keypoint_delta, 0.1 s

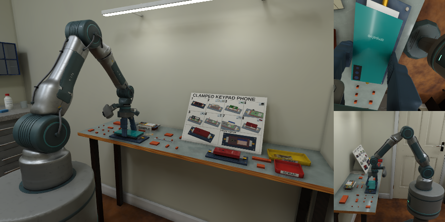R -241 371 1039, -3 100 -8, -43 -8 -90, 76. Base. Camera 405, 0 22 98, 100 -1 0

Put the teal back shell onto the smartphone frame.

R500502500497500493503501507 B500500500
